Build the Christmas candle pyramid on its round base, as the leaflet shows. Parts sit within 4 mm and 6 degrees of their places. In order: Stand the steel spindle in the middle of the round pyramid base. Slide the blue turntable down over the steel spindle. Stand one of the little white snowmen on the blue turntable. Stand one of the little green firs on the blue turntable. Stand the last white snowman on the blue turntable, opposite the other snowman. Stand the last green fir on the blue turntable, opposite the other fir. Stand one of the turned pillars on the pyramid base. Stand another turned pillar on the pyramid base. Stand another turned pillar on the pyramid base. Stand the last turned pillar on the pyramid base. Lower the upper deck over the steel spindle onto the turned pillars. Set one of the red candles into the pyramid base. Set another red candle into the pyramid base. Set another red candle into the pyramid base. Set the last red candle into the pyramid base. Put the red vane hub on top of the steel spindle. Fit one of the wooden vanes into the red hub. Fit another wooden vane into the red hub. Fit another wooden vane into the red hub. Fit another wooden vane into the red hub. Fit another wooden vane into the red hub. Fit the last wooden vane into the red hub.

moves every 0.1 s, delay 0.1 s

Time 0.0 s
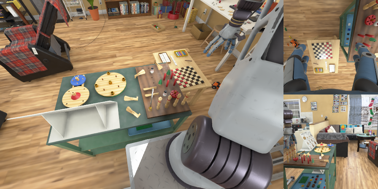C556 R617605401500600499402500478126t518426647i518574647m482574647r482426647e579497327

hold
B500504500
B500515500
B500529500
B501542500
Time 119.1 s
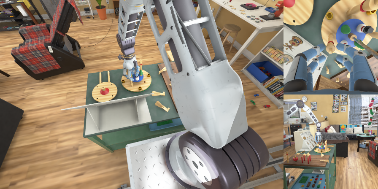C556 R485641385507600494554501584030t518477646i518523646m482523646r482477646e507505335

R518478489500512500500
R532484481500521500500
R543492475500529500500
R551496471500534500500
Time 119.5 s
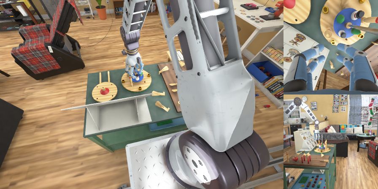C556 R493632380506600493568501573033t518475646i518525646m482525646r482475646e513496329

R555498469499537499500
R558499470499538499500
R559500473500538500500
R560500478500537500500
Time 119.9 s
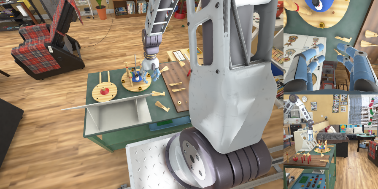C556 R516631367502600491596501527034t518475646i518525646m482525646r482475646e527488324

R561500482499537499500
R563499485499538499500
R564499487500538499500
R564499488500537499500
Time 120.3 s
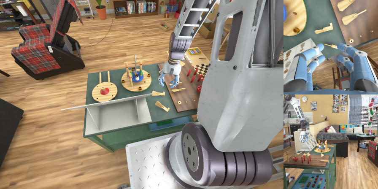C556 R543631358496600491595501469034t518475646i518525646m482525646r482475646e545484321

R564499489500537499500
R564499493500537499500
R564500497500537499500
R565500501499537500500
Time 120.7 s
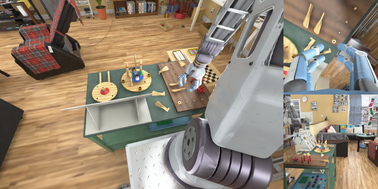C556 R571630354493600495563501423034t518475646i518525646m482525646r482475646e562483317

R565499505499537500500
R564499508500537499500
R561499509500536499500
R553500508500531499500
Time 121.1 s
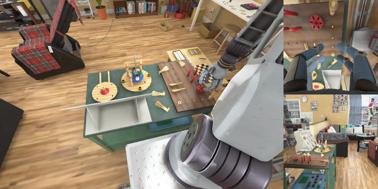C556 R599630356491600499511500401034t518475646i518525646m482525646r482475646e578487315

R543500506500525499500
R527500504500517499500
R514500502500509500500
R505500502
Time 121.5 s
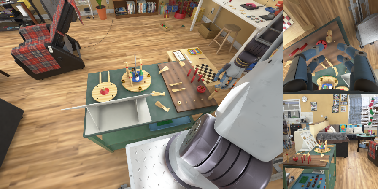C556 R617630359491600502475500403034t518475646i518525646m482525646r482475646e588491314

hold
hold
hold
hold
R500503500
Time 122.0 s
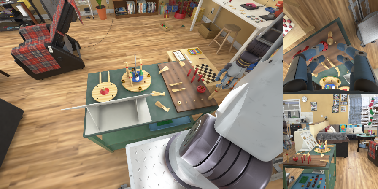C556 R619630359491600503470500405034t518475646i518525646m482525646r482475646e589491314

R500508500
R499516501
R499522501
R500524501
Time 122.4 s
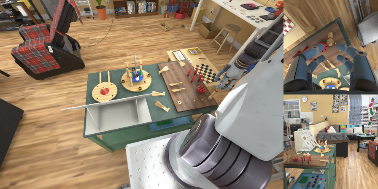C556 R619634359491600503470500404034t518475646i518525646m482525646r482475646e590494316

R500523500t500501500i500499500m500499500r500501500
R500517500t500505500i500496500m500496500r500504500
R500510500
Rt500504500i500496500m500496500r500504500
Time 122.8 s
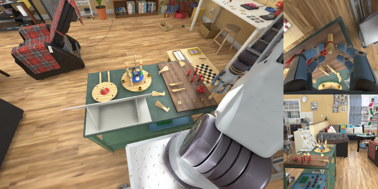C556 R619643359491600503470500404031t518477646i518524646m482524646r482476646e594499320

Rt500502499i500496499m500497499r500503499
Rt500506499i500491498m500491498r500509498
Rt500502501i500498501m500499501r500501501
Rt500503501i500497501m500498501r500502501
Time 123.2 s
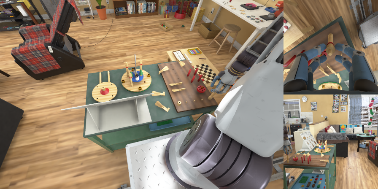C556 R619644359491600503470500404020t518482646i518518646m482518645r482482645e594500321

Rt500498500i500503501m500498501r500502501
Rm500496500r500504500
Rm500496500r500504500
Rt500499500m500496500r500504500
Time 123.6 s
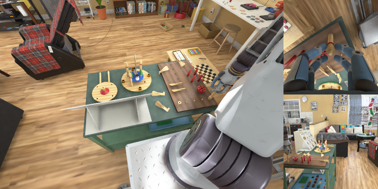C556 R619644359491600503470500404020t518482646i518518647m482515646r482485646e594500321

Rm500496500r500504500
Rm500496500r500504500
Rm500495500r500504500
Rm500495500r500504500
